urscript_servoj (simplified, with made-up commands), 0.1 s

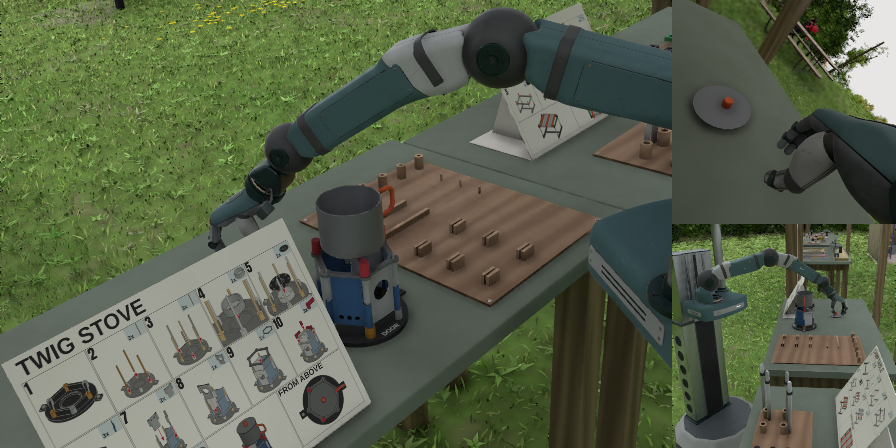R joints -57 67 56 20 0, 458 647 58, 0 0 -100, 54 84 0, 37, tips 15 21 124, 21 73 125, 4 73 126. Torso joints 655. Base. Camera -686 609 737, 87 -10 -49, -17 -98 -10
servoj([-0.9985, 1.1765, 0.9723, 0.3430, 0.0009])
rq_move(157)
set_thumb([0.015, 0.021, 0.124])
set_index([0.021, 0.073, 0.125])
set_middle([0.004, 0.073, 0.126])
set_torso([0.655])
set_base([0.000, 0.000, 0.0000])

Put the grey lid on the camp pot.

servoj([-0.9983, 1.1725, 0.9803, 0.3382, 0.0006])
set_middle([0.004, 0.074, 0.125])
set_base([0.035, 0.002, 0.0951])
